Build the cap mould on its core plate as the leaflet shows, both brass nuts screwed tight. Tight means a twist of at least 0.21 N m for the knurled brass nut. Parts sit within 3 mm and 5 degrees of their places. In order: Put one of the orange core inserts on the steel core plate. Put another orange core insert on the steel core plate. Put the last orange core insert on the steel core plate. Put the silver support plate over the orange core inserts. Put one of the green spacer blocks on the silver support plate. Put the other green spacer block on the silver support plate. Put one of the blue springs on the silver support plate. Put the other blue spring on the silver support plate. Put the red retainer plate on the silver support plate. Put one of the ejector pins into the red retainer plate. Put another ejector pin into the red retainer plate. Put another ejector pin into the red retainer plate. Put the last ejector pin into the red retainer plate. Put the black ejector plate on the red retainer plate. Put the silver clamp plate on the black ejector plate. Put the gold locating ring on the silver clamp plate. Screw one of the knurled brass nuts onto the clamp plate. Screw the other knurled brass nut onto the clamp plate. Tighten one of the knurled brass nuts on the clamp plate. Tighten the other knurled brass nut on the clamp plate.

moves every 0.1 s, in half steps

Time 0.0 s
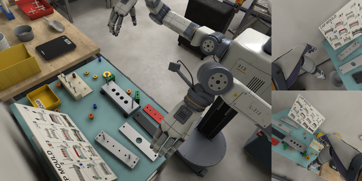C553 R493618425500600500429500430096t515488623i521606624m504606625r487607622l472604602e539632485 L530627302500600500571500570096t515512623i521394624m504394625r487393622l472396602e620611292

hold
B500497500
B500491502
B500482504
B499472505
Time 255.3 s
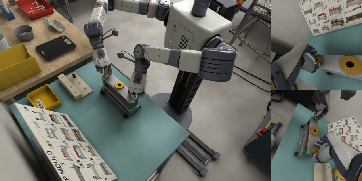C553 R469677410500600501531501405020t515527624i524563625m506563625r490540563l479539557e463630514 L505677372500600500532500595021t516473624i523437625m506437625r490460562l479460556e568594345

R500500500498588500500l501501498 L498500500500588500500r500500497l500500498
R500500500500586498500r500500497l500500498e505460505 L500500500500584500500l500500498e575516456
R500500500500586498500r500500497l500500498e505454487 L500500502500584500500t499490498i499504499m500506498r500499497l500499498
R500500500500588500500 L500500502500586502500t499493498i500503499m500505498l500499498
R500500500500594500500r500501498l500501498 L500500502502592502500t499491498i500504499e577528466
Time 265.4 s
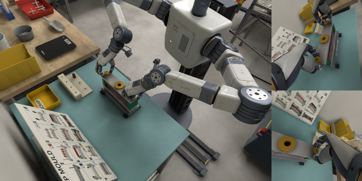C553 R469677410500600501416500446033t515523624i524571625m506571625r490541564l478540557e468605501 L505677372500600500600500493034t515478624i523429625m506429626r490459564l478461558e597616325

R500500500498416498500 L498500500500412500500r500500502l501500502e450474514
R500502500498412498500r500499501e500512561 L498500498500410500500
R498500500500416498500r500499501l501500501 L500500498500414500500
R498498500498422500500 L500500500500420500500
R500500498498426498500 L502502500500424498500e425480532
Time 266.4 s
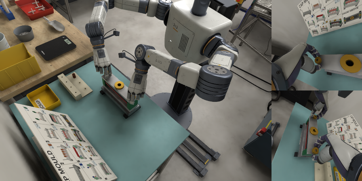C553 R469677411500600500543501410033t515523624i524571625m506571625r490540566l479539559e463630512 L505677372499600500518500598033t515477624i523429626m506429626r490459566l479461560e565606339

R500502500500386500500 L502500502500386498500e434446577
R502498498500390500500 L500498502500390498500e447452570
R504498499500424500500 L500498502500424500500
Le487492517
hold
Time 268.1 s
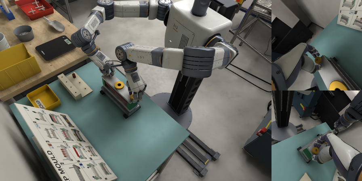C553 R469677410500600500592500461029t515525624i524568626m506568625r490540566l479539559e462635495 L505677372499600500448500586028t515475624i523433626m506431626r490459566l479461560e555598353

Rt500505500i500495500m500495500 Lt500495500i500507499m500506499
Rt500499500i500495500m500495500 Lt500501500i500507500m500506500
R500500500500502500500t500499500i500495500m500495500 L500500500500502500500t500501500i500502500m500506500
Ri500499500m500497500 Lm500505500
R500500500500502500500t501508499i499499499m500499499r500500499 L500500500500502500500t501493499i500503499m500501499
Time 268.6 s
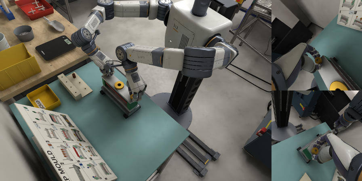C553 R469677410500600500592500460024t515524625i524564626m506563626r490540566l479539559e462635495 L505677372499600500449500586023t515476625i524437626m506438626r490459566l479461560e555598352

R498500500500508500500t501513497i499497498m500498498r500500497l500500498 L498502500500510500500t501488497i499505498m500501498r500500497l500500498
R498500500500546500500t502516496i499494498m500496497 L498502500500546500500t501488497i499506498m500502498l501500497
R500500500500586500500m500495497r500500497l501500497 L500500500500584500500i499506498m500504498r500500497
R502500502500608500500i499493498m500494498r500500497 L500500500500606500500t501490498i499507498m500505498r500500497l501499497e555482468
R502498500500606500500t502512497l501501498e506468576 L500500500500606500500t501487497i499508498m499506498r500500497
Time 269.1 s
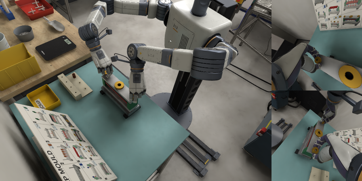C553 R469677411500600501554501416021t514528624i524564625m506564625r490540562l479540556e462634507 L505677372500600500506500600021t515473624i524437626m507437625r490459562l479461556e561596348

R500498498498600500500r500500497l500500498e509450562 L500500500500600500500t501486497m499507498l500500498
R500498498498590500500 L500500500500590500500r500500497l500500498
R502498500498584500500t503513497r500501497l500500498 L500500500500584500500t501487497m500506498l500500498
R500500500498584498500e507458507 L500500500500584500500t501491498i499507498m500504498r500499497l500499498e575516456
R500500498500586500500r500501497l500501498 L500500500500584502500l500499498
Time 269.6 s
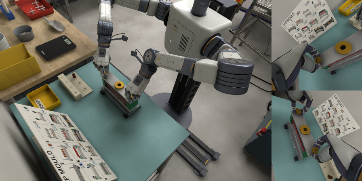C553 R469677411500600500487500401021t514528624i524564625m506563625r490541559l479540553e464623517 L505677372500600500569500572020t515473624i524437626m506437625r490459559l479460553e578597337

R500500498500588500500e503460473 L500500502500588502500r500499498
R500500498500594500500 L500502502500592500500t501490498m500505498r500499498l500499499
R500500498500594500500i499494499r500501499l500501499 L502500502500592500500t501489497l500499499e567512480
R500500498500586502500 L502500500502584500500r499499499
R500498500502576502500e503478428 L502500502502576500500t501488497i498508498m500506498r499499499e533508491
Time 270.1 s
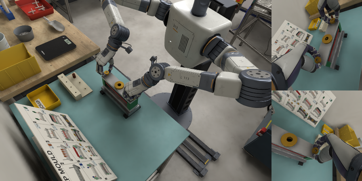C553 R469677411500600499417500444021t513527624i524563625m506563625r490542557l478542551e464617506 L505677372500600500600500496020t515472624i524437626m506437625r490458556l478458551e595602330

R500498500502572502500t505514496r499501499 L500500500502572502500t501487497i498509497m500507497e521534483
R500500498502574500500 L500500502500572502500e513564475
R500500498502572500500 L500500502500570502500t501489498i499508498m500506498e506590470
R498500498502572500500 L500500500500572500500t501490498i499506499m501504499e493596475
R500500500502584500500e518490421 L500500500500584500500e474594483
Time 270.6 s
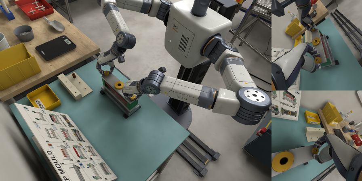C553 R469677411501600499400501504021t514527624i524563625m506563625r490542556l478542551e466613489 L505677373500600500578500437021t514473625i524438626m506437626r490457556l478458551e597618324

R500500500504598499500e533462412 L502502500500598500500i499506498
R500500500504608499500e552434404 L502502500500608500500m500505498
R500500500504612501500e555440411 L502502500500610500500t502488497i499507497m500506497
R500498500502584502500 L500500502502584500500t502487496i499508497
R500498500502540500500 L500500502502540500500
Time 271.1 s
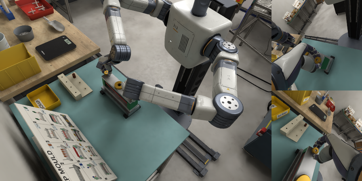C553 R469677411499600500434500575020t514528624i524563625m506563625r490542556l478542551e475603469 L505677373500600501509501400020t514473624i524438625m507437625r490457556l478458551e582629326

L500500502500510500500t502490498i499506499m499504499
hold
Lt501489497m500505498
Lt502487497i499507498m500505498
Rt504512497i499495498m500495498r500501500 Lt501490497i499505498m500504498
Rt502506499i499498499m500498499 Lt501495499i499502499m500502499
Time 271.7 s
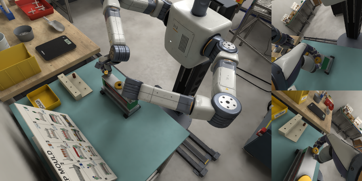C553 R469677411500600500435500576021t515528624i524563625m506563625r490542556l478542551e475604469 L505677373500600501507501400020t515473624i524438626m506438625r490457556l478458551e581629327

R498500500t500499500i500501500m500501500r500499500 L502500500498498500500t500501500i500499500m500499500
R498500498500468500500t500497500i500502500m500503500r500499500e499488515 L500500500498466500500t500502500i500497500m500497500
R498500498500426500500t500496500i500504500m500505500 L500500500500424498500t500504500i500495500m500495500
R502498500500400500500t500495500i500507500m500506500r500499502l500499502e486476562 L502500498500400500500t500506500i500490500m500492500r500502502l500501501
R502498502500400500500t500496500r500499506l500499503 L502498500500400502500t501504500i499491500m500494500r500502506l501502505e571468489
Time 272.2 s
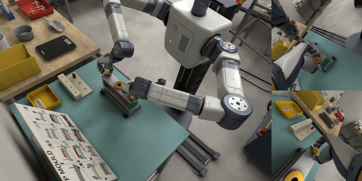C553 R468677410500600500410500543030t515523624i524568625m506568625r490542557l478541552e474601475 L505678372501600499548499412030t514478624i524433626m506432625r490458556l478459551e590627324

R500500502500406500500t500499500 L498498500500406502500t501500500i500496500r500500505l500501504e556454497
R500500500500414500500t500501500i500501500l501499505 L498498500500414502500r500500504l500501503
R500500500498420498500r500500502 L498500500500420502500t500498500i500502500l500500502
R500500500498422498500r500500502l501499504e485508577 L500500500502420500500r500500502
R500500500498422500500r500500502 L500500500502420500500r500500502l501500502e495486503
